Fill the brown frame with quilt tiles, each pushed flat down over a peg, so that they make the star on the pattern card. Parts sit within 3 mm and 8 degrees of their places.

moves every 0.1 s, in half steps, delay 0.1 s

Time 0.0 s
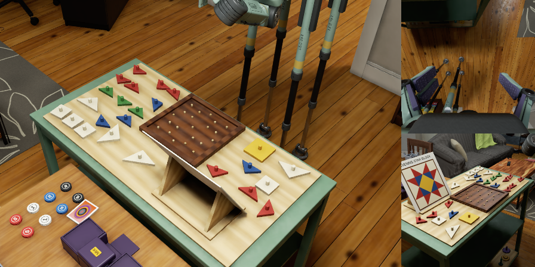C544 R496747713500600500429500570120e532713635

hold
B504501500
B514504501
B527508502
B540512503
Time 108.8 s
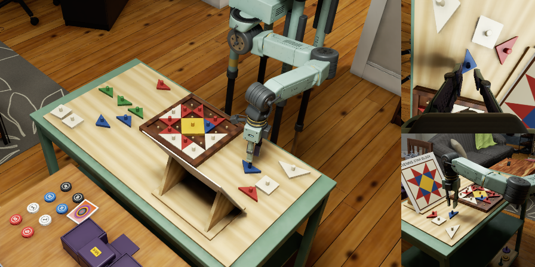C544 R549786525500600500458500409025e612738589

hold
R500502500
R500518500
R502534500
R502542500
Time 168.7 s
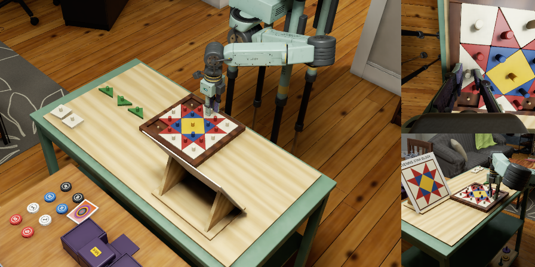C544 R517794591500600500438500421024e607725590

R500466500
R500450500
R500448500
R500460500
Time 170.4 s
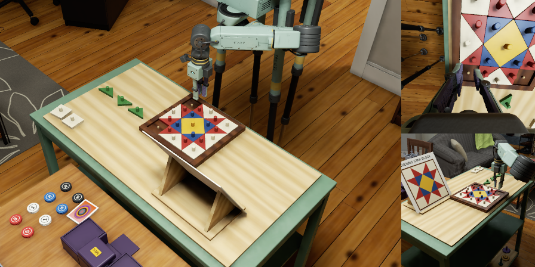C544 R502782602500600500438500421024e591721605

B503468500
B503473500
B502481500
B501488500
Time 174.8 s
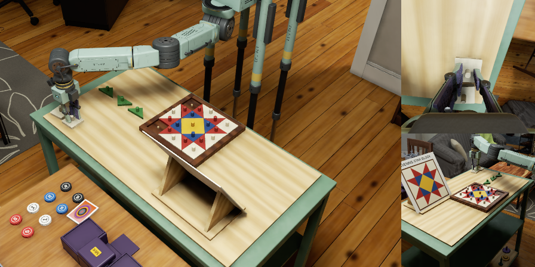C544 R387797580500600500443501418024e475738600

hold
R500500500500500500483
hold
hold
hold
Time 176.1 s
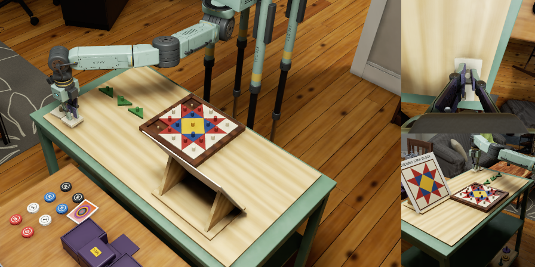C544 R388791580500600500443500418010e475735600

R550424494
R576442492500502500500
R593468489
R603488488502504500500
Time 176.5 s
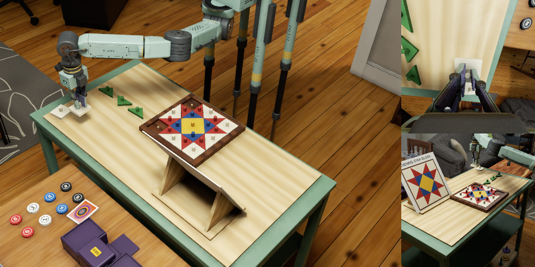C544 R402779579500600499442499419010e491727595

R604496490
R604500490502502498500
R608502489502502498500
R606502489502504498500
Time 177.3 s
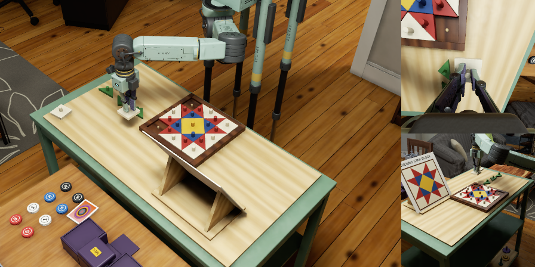C544 R447779574499600500438499422010e536724590

R604510490502502498500
R588524490502504500500
R567540491
R538546496
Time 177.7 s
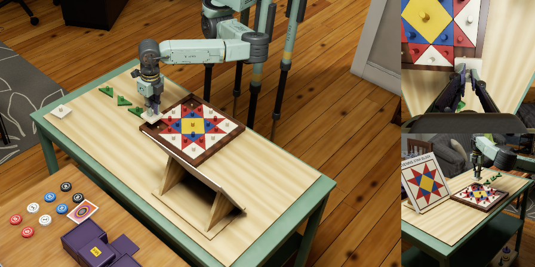C544 R466783572499600500436500423010e554727594

R514542498
R500524500
R498508500
hold
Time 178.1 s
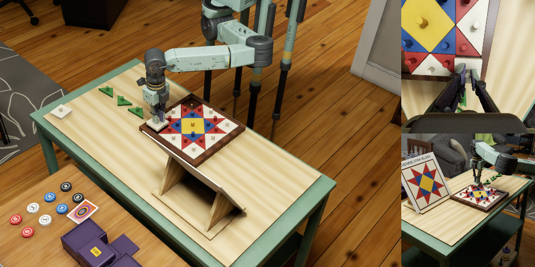C544 R468789572500600501436500423010e555730594

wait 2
R502502500
R504504497500502500500
R504508497
R502510498
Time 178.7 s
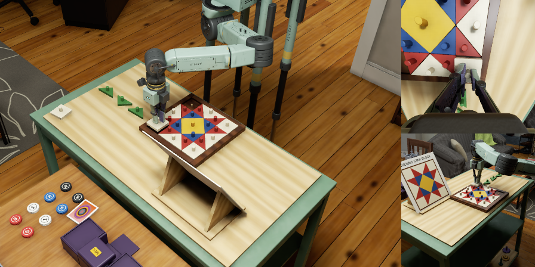C544 R468789571500600500436500423010e556730594

R500512500
R500512500
R500510500
R500510500
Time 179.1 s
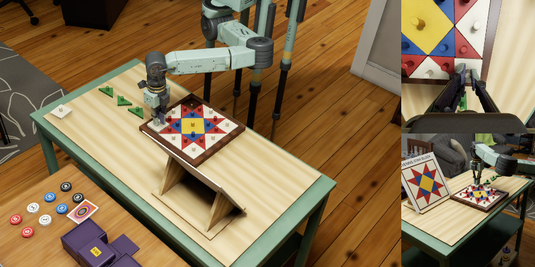C544 R468792571500600501436500423010e556731593

R500510500
R500508500
R500506500
hold
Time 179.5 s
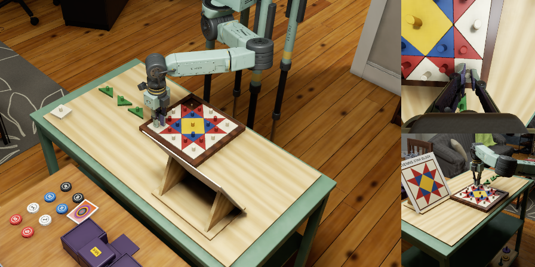C544 R468794571500600501436500423010e556732593

hold
R500500500
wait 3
R500500500500500500514
hold
hold
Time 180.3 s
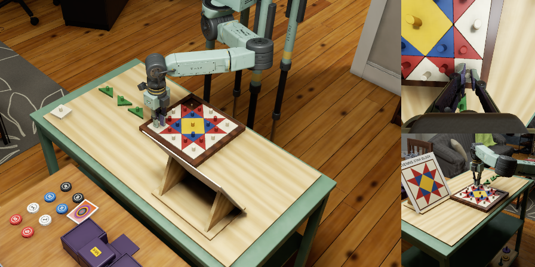C544 R468794571500600500436500423012e556732593

hold
hold
hold
R498488500
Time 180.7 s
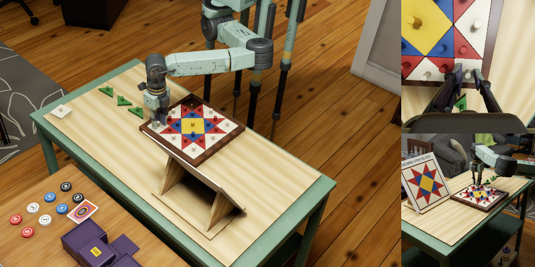C544 R468794571500600500436500423025e556732593

R496460501
R481444505
R443450513
R412468520
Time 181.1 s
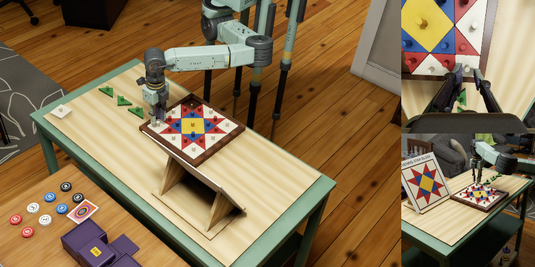C544 R465785572500600500436500423025e551728593

R397484524
R395494525
R395498525
R393500525
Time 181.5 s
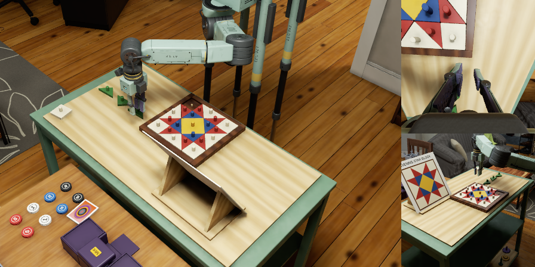C544 R443782577500600501436501423025e529726589

R392502523
R394502523
R393500525
R393500525
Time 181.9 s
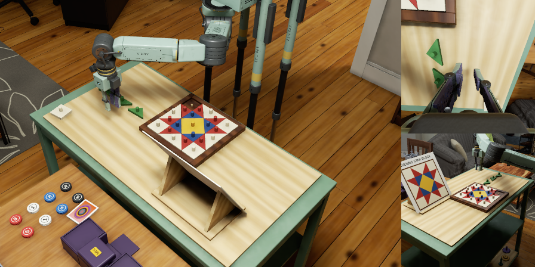C544 R420782582501600501436501423025e507727590

R393502525
R390502523
R394502523
R395502525
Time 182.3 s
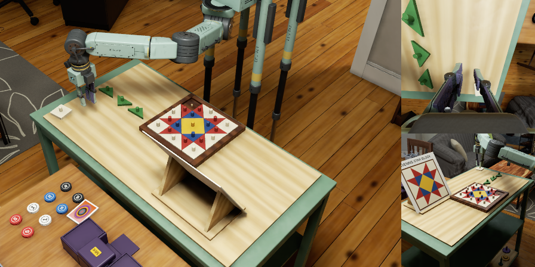C544 R397782588501600501436501423025e483729598

R398508522
R414512518
R439520512
R464520506
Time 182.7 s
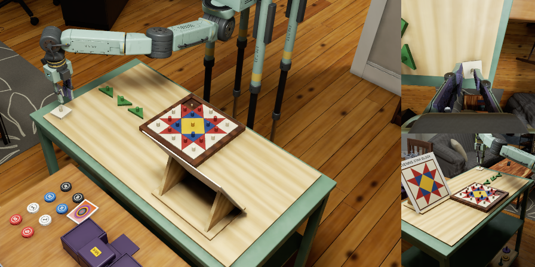C544 R377784593501600501436501423025e464733610

R486512500
hold
hold
R500518498
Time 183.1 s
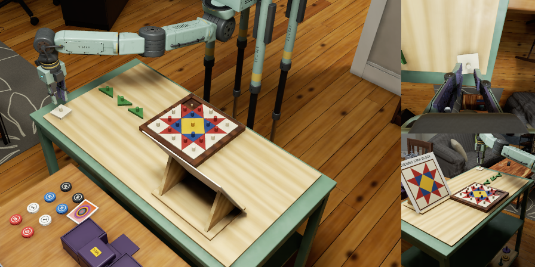C544 R374786593500600500436500423025e462734611

R497536496
R499546496
R500542498
R500532500
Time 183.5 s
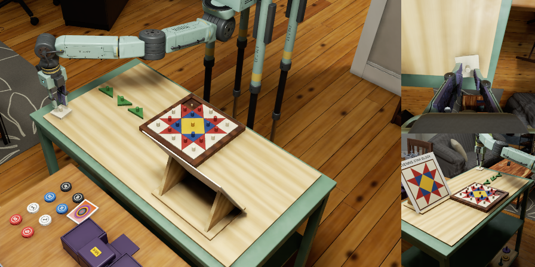C544 R374793593500600500436500423025e463738610

R500522502
R500510500
hold
hold
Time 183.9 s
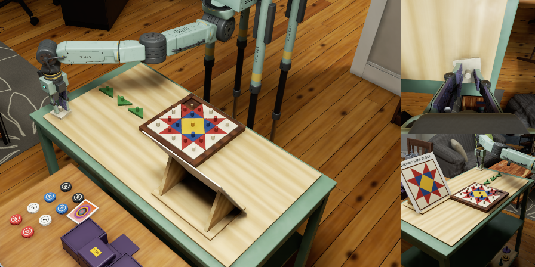C544 R374797593500600500436500423025e463740609

hold
R500500500500500500483
hold
hold
hold
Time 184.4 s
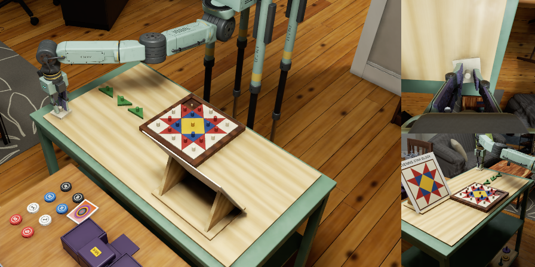C544 R374797593500600500436500423015e463740609

hold
hold
hold
R500500500500500500490
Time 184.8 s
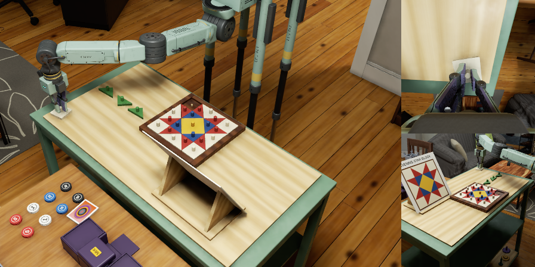C544 R374797593500600500436500423011e463740609

R500482500
R500452500
R517426503
R545420505500502500500
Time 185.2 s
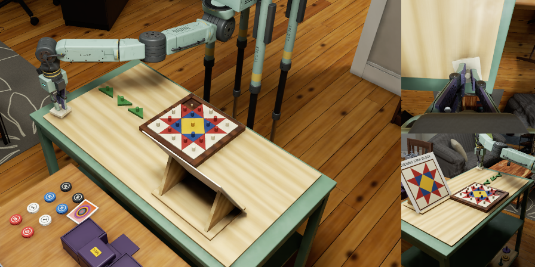C544 R374791593500600500436500423010e464735609

R574432505
R596460507502504498500
R609484509502504498500
R615496510502504498500
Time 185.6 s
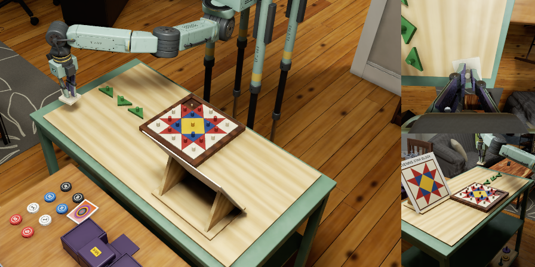C544 R391779594499600499434499425010e485727598

R613498510504504497500
R613500510504506497500
R615502510
R615500510502504498500
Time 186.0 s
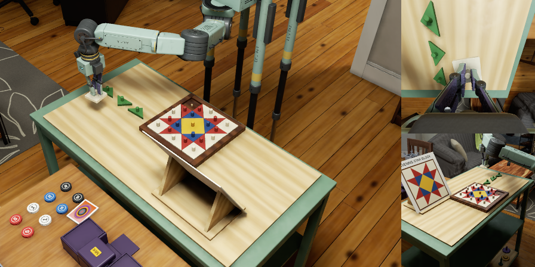C544 R412778596499600500432499427010e503724592

R615500512502504498500
R611502511502506498500
R615502510502506498500
R615500510
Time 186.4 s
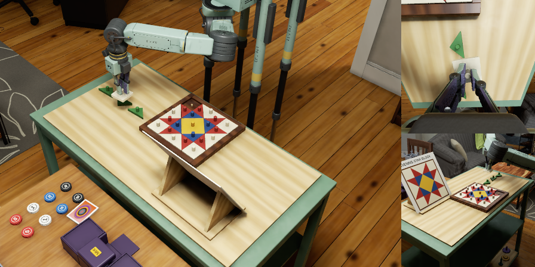C544 R436779599499600499429499429010e526723590

R615500510502504498500
R613500510502506498500
R613502510
R611502511502504500500
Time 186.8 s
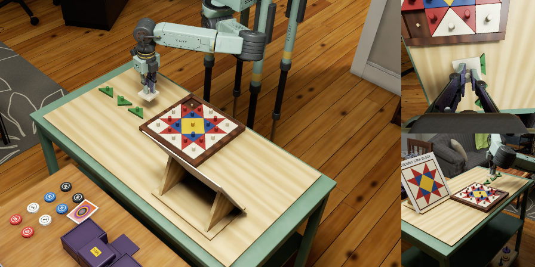C544 R464778601500600500427499432010e557725596

R613502510502506500500
R615502510
R609514509502504498500
R593532510502504498500
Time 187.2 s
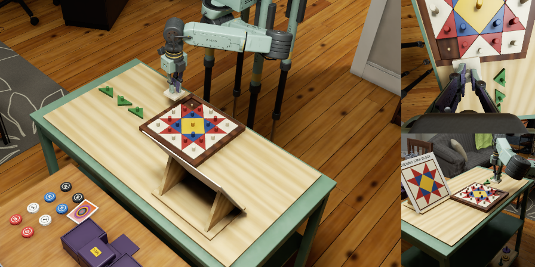C544 R488779603499600500425499434010e580731608

R564544506
R531548503
R506536501
R500516500
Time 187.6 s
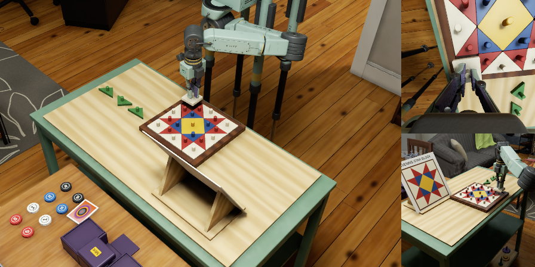C544 R499788604500600501424501435010e588738614

hold
hold
R500500500500502500500
hold
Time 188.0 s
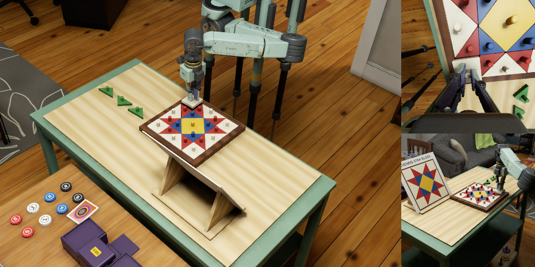C544 R499789604500600501424500436010e588738614

R500500500500500500500
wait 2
R500502500500502500500
R500506500500504500500
R500510498500506500500
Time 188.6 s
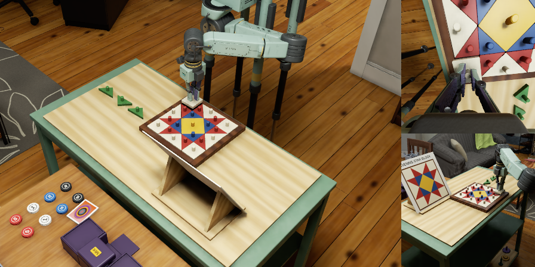C544 R499789604500600501423500437010e588739613

R500510498e500500500
R500510500e500498502
R500512500
R500512500
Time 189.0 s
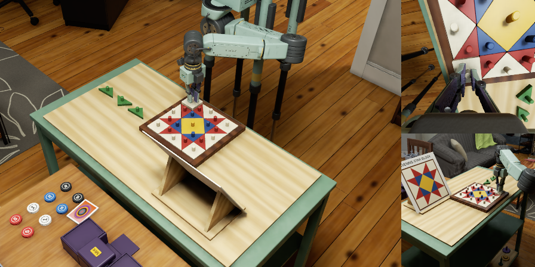C544 R499792604500600500421501438010e588739613

R500510500
R500510500
R500508500
hold
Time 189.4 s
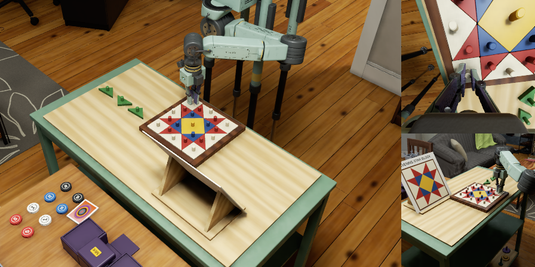C544 R499794604500600501421500438010e589740613

R500504500
hold
hold
R500500500
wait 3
R500500500500500500514
hold
hold
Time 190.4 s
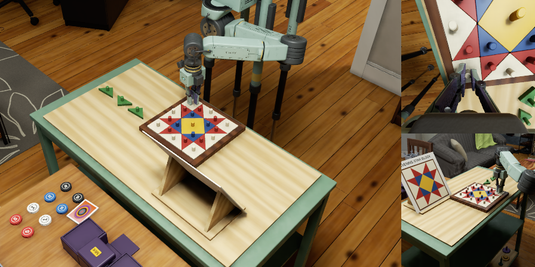C544 R499794604500600500421500438012e589740613

hold
hold
hold
R500484500
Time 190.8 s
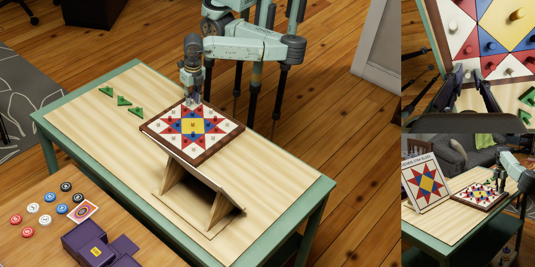C544 R499794604500600500421500438024e588740613

R500450500
R502418502
R507402507
R517398518
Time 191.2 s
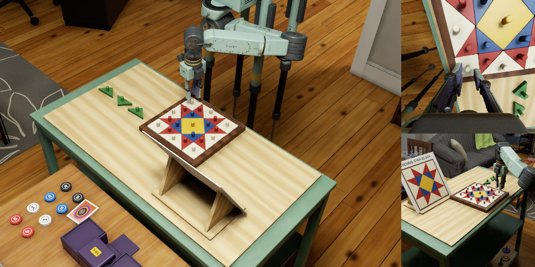C544 R499781605500600500421500438024e588733615

R532400533e521434553
R544416548e534438572
R554430560e540468573
R556452562e541494568
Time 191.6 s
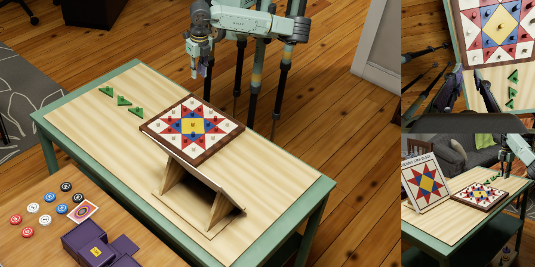C544 R507761613500600500421500438024e594723628

R549472551e538490573
R536486537e526484565
R517494520
hold
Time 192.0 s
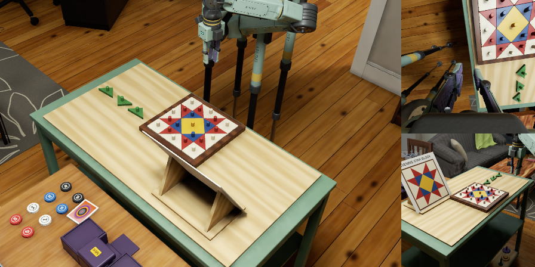C544 R516756622500600500421500438024e601721640

hold
R502500500
hold
R500500500
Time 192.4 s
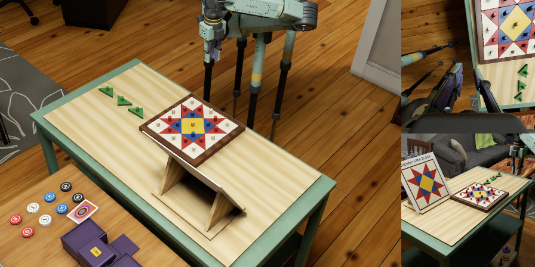C544 R516756622500600500421500438024e601721640

hold
hold
hold
hold
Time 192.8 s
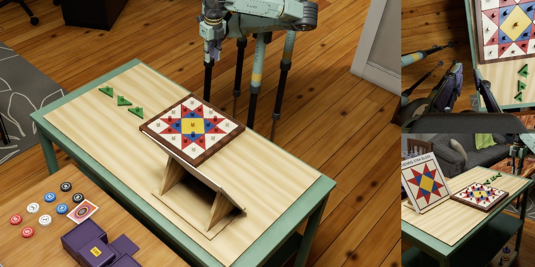C544 R516756622500600500421500438024e600721640

hold
hold
hold
hold
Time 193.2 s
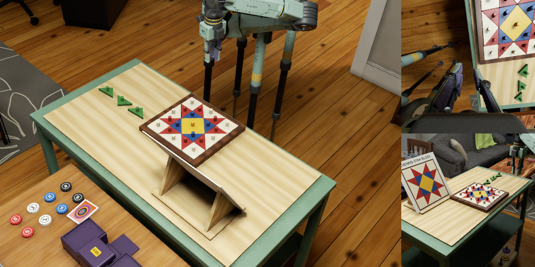C544 R516756622500600500421500438024e600721640

done
